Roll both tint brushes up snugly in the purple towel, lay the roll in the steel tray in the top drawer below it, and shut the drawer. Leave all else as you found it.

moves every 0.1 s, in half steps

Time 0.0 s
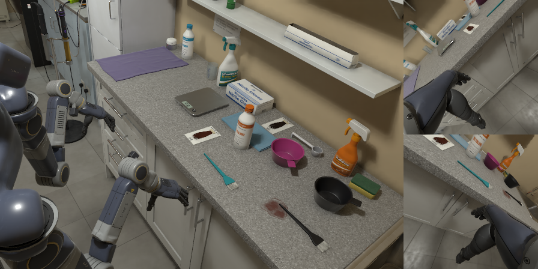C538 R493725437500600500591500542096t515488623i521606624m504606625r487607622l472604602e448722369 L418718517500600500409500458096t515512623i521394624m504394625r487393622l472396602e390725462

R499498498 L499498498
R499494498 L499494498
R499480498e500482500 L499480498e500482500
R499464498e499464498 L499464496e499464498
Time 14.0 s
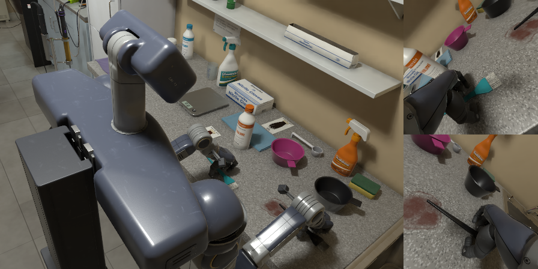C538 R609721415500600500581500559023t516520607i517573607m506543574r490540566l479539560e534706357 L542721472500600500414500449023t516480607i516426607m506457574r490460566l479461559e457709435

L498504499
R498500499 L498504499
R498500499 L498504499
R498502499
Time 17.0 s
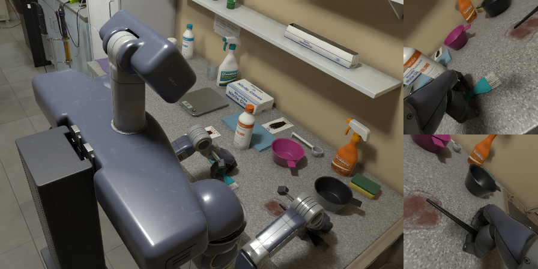C538 R609722415500600500581500559010t517528606i518563607m506543574r490540566l479539560e533706357 L542722472500600500414500449013t517472606i517431607m506457574r490460566l479461559e456709434

Ri500496500 Lt500497500
Rt500504500i500496501
Rt500503500i500496501 Lt500498500
Rt500503500i500496501
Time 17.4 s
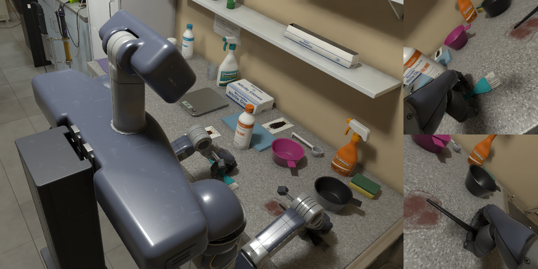C538 R609722415500600500581500559004t518532606i518559607m506543574r490540566l479539560e533706357 L542722472500600500414500449010t517469607i517431607m506457574r490460566l479461559e456709434

R497504498i500498500
Rt500501499i500499499m500500499r500500499 Lt500503500i500501500
Rt501503498i501497498m500500497r500500497l500500498 Lt500500499i500503499m500500499r500500499l500500499
Rt501505497i501495497 Lt500498498i500506498m500500497r500500497l501500497
Rm500500497r500500497l501500497 Lt501496498i501506498
Rt500505498i501494498m500500497r500500497 Lt501496498i501505499m500500497r500500497
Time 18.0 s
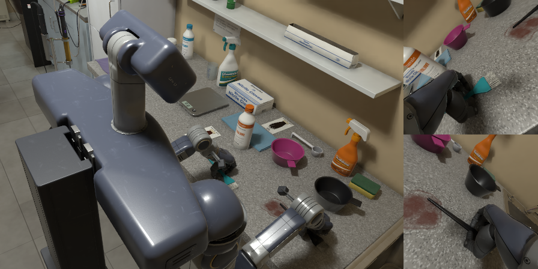C538 R609723415500600500581500559002t518534606i519558607m506544571r490540563l479540557e533706357 L542723472500600500414500449006t517467605i518436606m506457572r490460563l479461557e456709434

Rm500500497l501501498 Lt500497499m500500497r500500497l501499498
Rm500500497r500500497l500500498 Lt500497500i500502500m500500497l501499498
Rm500500497r500500497l500500498 Li500502500m500500497r500500497l500500498
R497496498 L497492500t500497500i500503500m500500497r500500497l500500498
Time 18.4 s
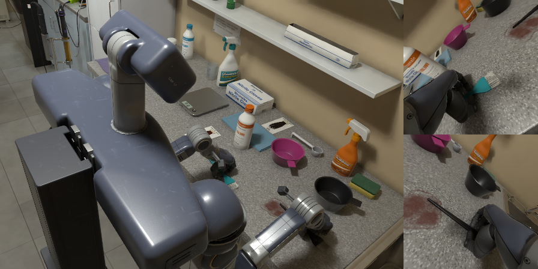C538 R609722415500600500581500559002t518534606i519558607m507544567r491540560l479540555e533706357 L542723472500600500414500449001t518464605i518438606m506457568r491460561l479460554e456709434

R495484496m500500497r500501497l500501498 L497480500m500500497l500500498
R492468487 L488466509t500496498i500504499m500500497r499499497l500499498
R484454471 L473452523500498500500m500500497
R476444455i501494497m500501498r499501499l500501498 L459444535500496500500i501505498m500499498l500499499
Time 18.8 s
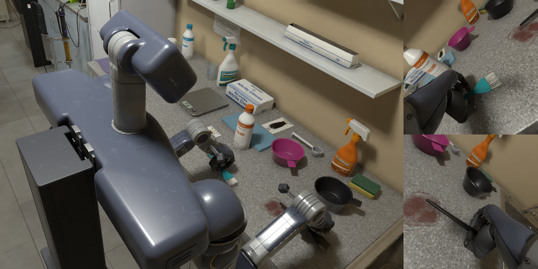C538 R607716411500600500581500559002t518534606i519558608m507544565r491541557l479541553e534706357 L539716475500600500414500448001t518463605i518439607m506456564r490459557l479460552e458709436

R469438445 L449438545500494500500r500499499l500499499
R466434438 L444434548500494500500m500499499
R466434435r500501499 L444434548500494500500t501495498r500498499l500499499
R467434433 L444434548502492501500
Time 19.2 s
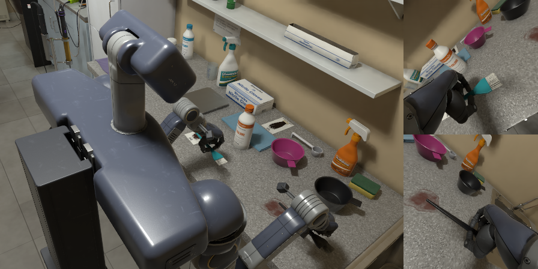C538 R601702398500600500581499559002t518534606i519558608m507545563r490542557l478542551e534706356 L528702485500600500417500444001t518464605i518439607m506455563r490458556l478459551e463707443

R468434436 L443434550502492501500
R474448451 L455448537
R486476475 L478476516
hold
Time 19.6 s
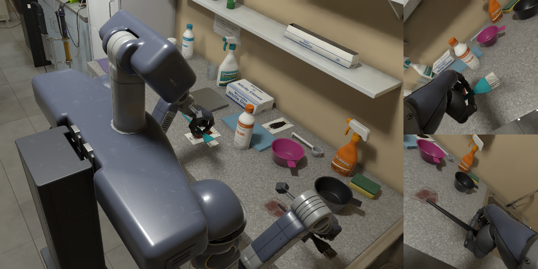C538 R596692388500600500581500559002t518534606i519558608m507545563r490542556l478542551e538705356 L519691493500600501419501442001t518464605i518439607m506455563r490457556l478458551e467705451

hold
L501500498500498500500
hold
L498498499
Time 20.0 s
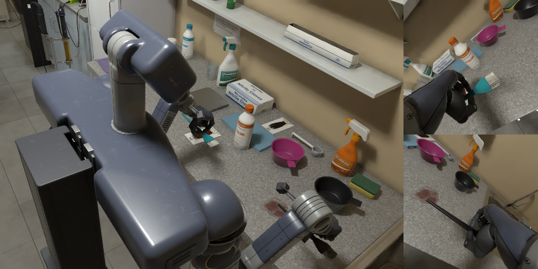C538 R596692388500600500581500559002t518534606i519558608m507545563r490542556l478542551e538705357 L519692493500600500419500441001t518464605i518439607m506455563r490457556l478458551e467705451

B500501500
B500504500
B500509500
B500513500
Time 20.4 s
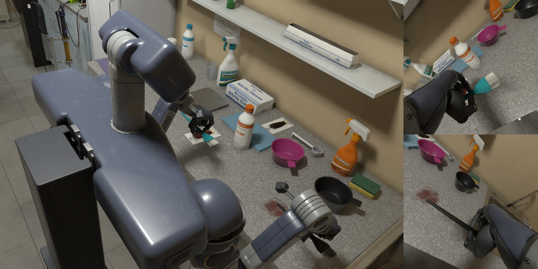C538 R595692389500600500581500559002t518534606i519558608m507545563r490542556l478542551e537705358 L518691494500600501419500441001t518464605i518439607m506455563r490457556l478458551e466705453

B500518500
B501522500
B501527500
B501531500
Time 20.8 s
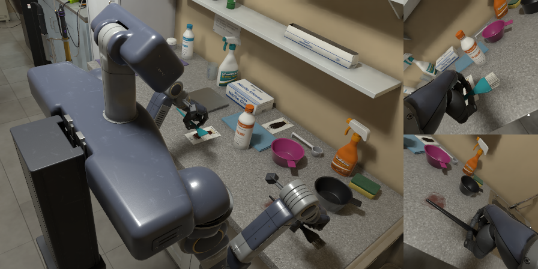C538 R589692397500600500581500559002t518534606i519558608m507545563r490542556l478542551e532705366 L513691502500600501419500441001t518464605i518439607m506455563r490457556l478458551e460705461

B500535500
B501538500
B501542500
R497498500 B501546500
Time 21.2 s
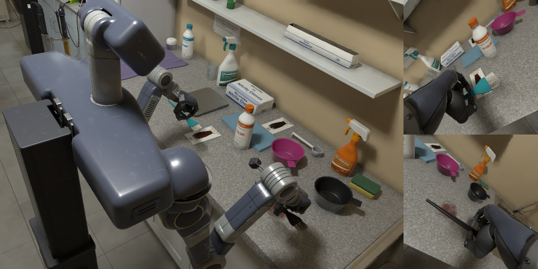C538 R581692409500600500581500559002t518534606i519558608m507545563r490542556l478542551e522705380 L504691514500600501419500441001t518464605i518439607m506455563r490457556l478458551e451705475

B501550499
B501553499
B501556500
B501558500
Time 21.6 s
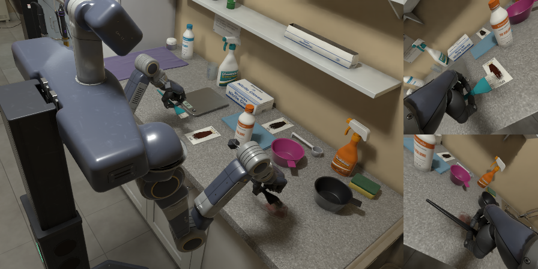C538 R566692430500600500581500559002t518534606i519558608m507545563r490542556l478542551e508705399 L489691535500600501419500441001t518464605i518439607m506455563r490457556l478458551e437705494

B501561500
B501563500
B502565500
B502567500
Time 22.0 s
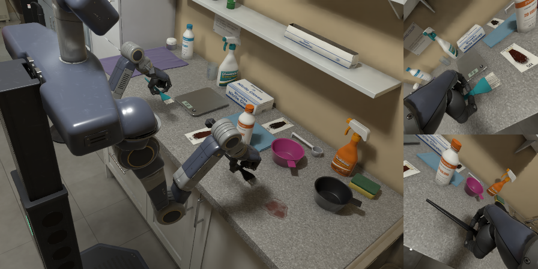C538 R552692450500600500581500559002t518534606i519558608m507545563r490542556l478542551e492705421 L475691555500600501419500441001t518464605i518439607m506455563r490457556l478458551e421705516

B501569500
B501571500
B501572499
B502572499
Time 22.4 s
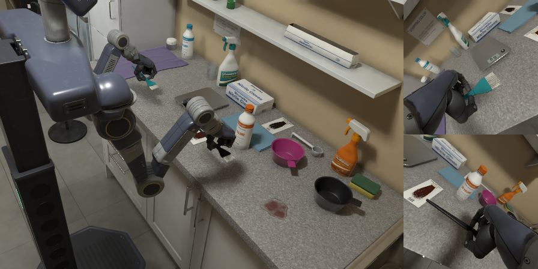C538 R531692478500600500581500559002t518534606i519558608m507545563r490542556l478542551e474705447 L455691584500600501419500441001t518464605i518439607m506455563r490457556l478458551e403705542

L498500499 B502572500
B501573500
B501573500
B502572500
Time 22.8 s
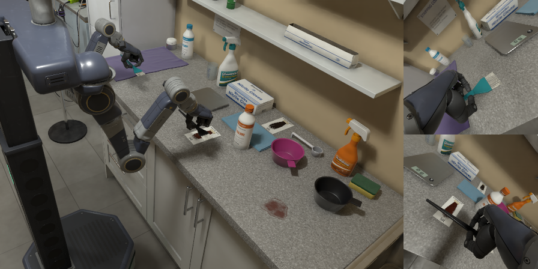C538 R513692505500600500581500559002t518534606i519558608m507545563r490542556l478542551e455705473 L437692610500600500419500441001t518464605i518439607m506455563r490457556l478458551e384705568

B502571500
B501570500
B501569500
B501568499
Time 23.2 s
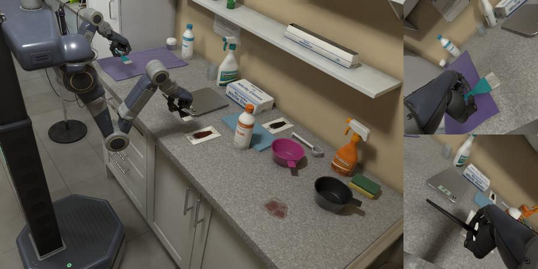C538 R495692531500600500581500559002t518534606i519558608m507545563r490542556l478542551e437705499 L418692636500600500419500441001t518464605i518439607m506455563r490457556l478458551e366705594

B502566499
B502564500
B501562500
B501560500
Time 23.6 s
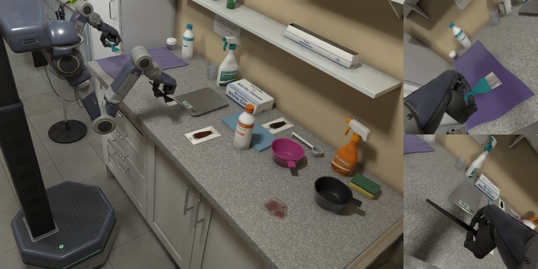C538 R478692554500600500581500559002t518534606i519558608m507545563r490542556l478542551e421705523 L402692659500600500419500441001t518464605i518439607m506455563r490457556l478458551e350705618

B501556500
B501553500
B501550500
B501547500
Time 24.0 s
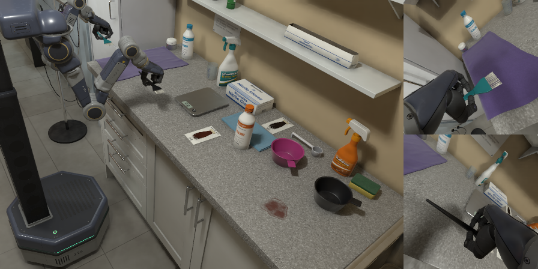C538 R464692574500600500581500559002t518534606i519558608m507545563r490542556l478542551e407705542 L388692679500600500419500441001t518464605i518439607m506455563r490457556l478458551e336705637

B501543500
B501540500
B501536500
B500532499
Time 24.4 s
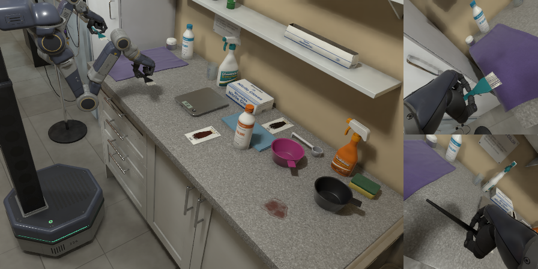C538 R454692589500600500581500559002t518534606i519558608m507545563r490542556l478542551e397705557 L378692694500600500419500441001t518464605i518439607m506455563r490457556l478458551e326705652

B500527499
B501523500
B501519500
B500514500
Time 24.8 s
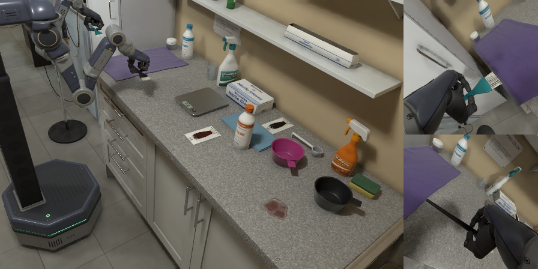C538 R448692597500600500581500559002t518534606i519558608m507545563r490542556l478542551e390705566 L372692702500600500419500441001t518464605i518439607m506455563r490457556l478458551e320705661

B500510500
B500505500
hold
hold
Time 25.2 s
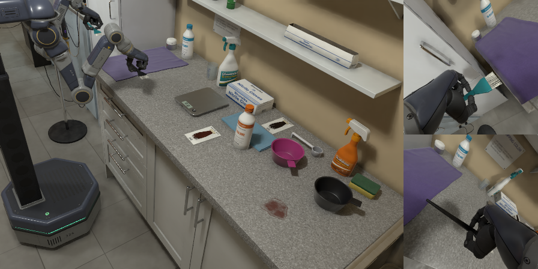C538 R446692600500600500581500559002t518534606i519558608m507545563r490542556l478542551e389705568 L370692705500600500419500441001t518464605i518439607m506455563r490457556l478458551e318705663

hold
hold
hold
L535508483
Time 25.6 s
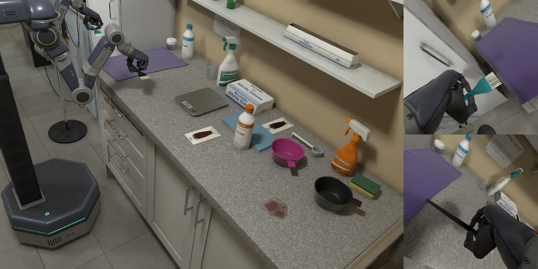C538 R446692599500600500581500559002t518534606i519558608m507545563r490542556l478542551e389705568 L371692704500600500419500441001t518464605i518439607m506455563r490457556l478458551e318705663

L575518465
L590522459
L590520459
L588520461
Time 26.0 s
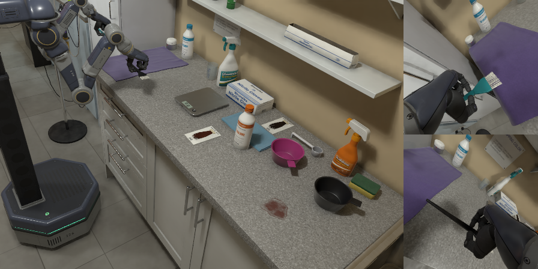C538 R446692599500600500581500559002t518534606i519558608m507545563r490542556l478542551e389705568 L386696698499600500419500442001t518464605i518439607m506455563r490457556l478458551e323704662

L586522461
L586522461
L587520459
L588520461
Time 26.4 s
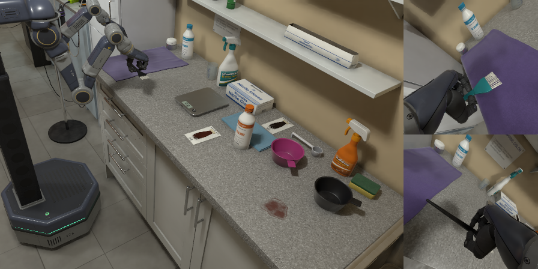C538 R446692599500600500581500559002t518534606i519558608m507545563r490542556l478542551e389705568 L409701688499600500419500441001t518464605i518439607m506455563r490457556l478458551e330701662

L586524461
L580532465
L574540467
L560548472
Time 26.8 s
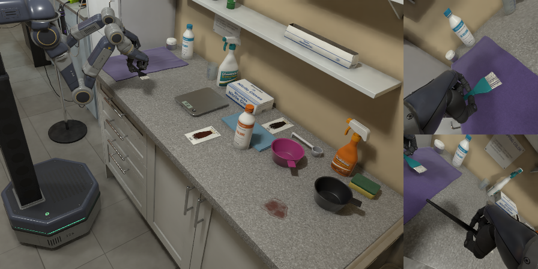C538 R447692599500600500581500559002t518534606i519558608m507545563r490542556l478542551e389705568 L427709680499600500419500441001t518464605i518439607m506455563r490457556l478458551e339698661

L545552479
L525550489
L508542496t500497499i501504499
L498524499t500499500i500501500
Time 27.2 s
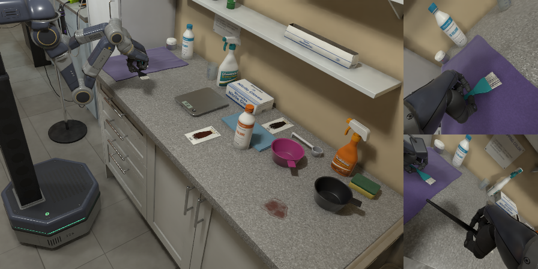C538 R447692599500600500581500559002t518534606i519558608m507545563r490542556l478542551e389705568 L434719677500600501419500442001t518464605i518439607m506455563r490457556l478458551e340698659

L496508499t500501500i500499500
Lt500502500i499497499
Lt500504500i499496500
Lt500505500i499496500
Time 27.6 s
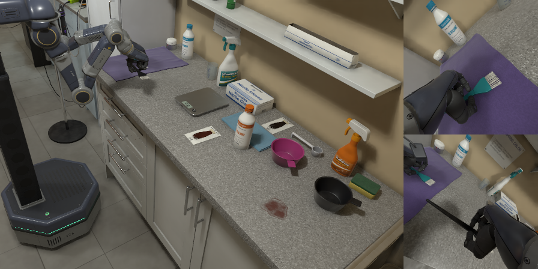C538 R446692599500600500581500559002t518534606i519558608m507545563r490542556l478542551e389705568 L434721677500600500419500441003t518465605i518438606m506455563r490457556l478458551e339698659

Lt500507502i500496501m500501505r500502504l500502504
Lm500502507r500501503l500501503
L497498500t500504501i500498501m500501509r500502507l501502506
Lm500500506
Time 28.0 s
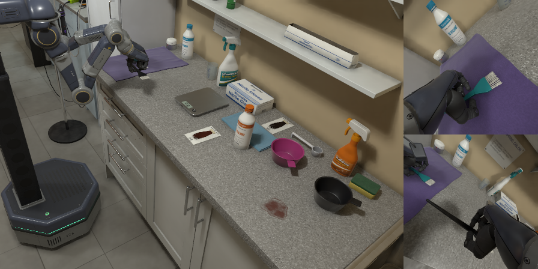C538 R446692599500600500581500559002t518534606i519558608m507545563r490542556l478542551e389705568 L434721677500600500419500441012t518472607i518433608m506457569r490459560l478460554e339698659

Lt499501499m500499504r500500504l500500503
Lr500500502l500500502
Lm500500502r500500502l500500502
hold
Lr500500502
R497500508 L497492500
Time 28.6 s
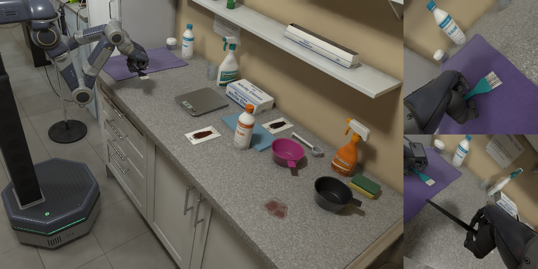C538 R447692599500600500581500559002t518534606i519558608m507545563r490542556l478542551e389705568 L434721677500600500419500441013t517473606i518432608m506457574r490459565l478460559e339698659

R490506545 L497456500
R483514587 L492422501t500505501i499496500
R480516605 L470426508498500499500t500507501i499494500
R480516609 L443444513
